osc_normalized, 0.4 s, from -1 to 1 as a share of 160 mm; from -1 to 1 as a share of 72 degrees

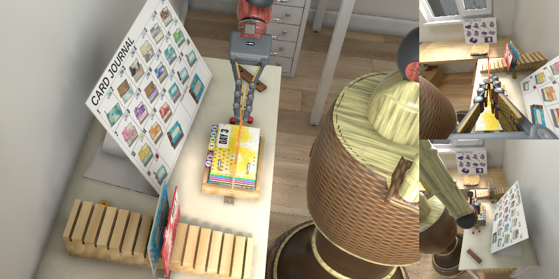R 351 163 978, -27 82 -50, 95 30 -2, 2. Camera 99 953 1876, 24 -59 -77, -90 -43 5

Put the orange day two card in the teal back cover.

[0.160, -0.437, -0.101, 0.005, -0.009, -0.004, 1.00]
